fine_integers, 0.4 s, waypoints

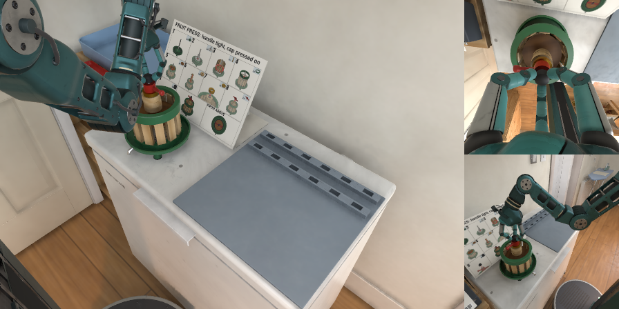R 402 376 250, 0 0 -100, -20 -98 0, 23, tips 0 -19 152, 17 10 152, -18 10 152. Base. Camera 88 -459 789, 42 57 -71, 81 -59 1
40212,37593,24997,31261,-3103,24,2297,0,-1907,15157,1731,999,15211,-1758,1015,15237,0,0,0

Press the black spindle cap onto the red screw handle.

40133,37489,26582,31291,-3108,58,1935,0,-1811,15179,1487,916,15151,-1569,864,15111,16,0,-5
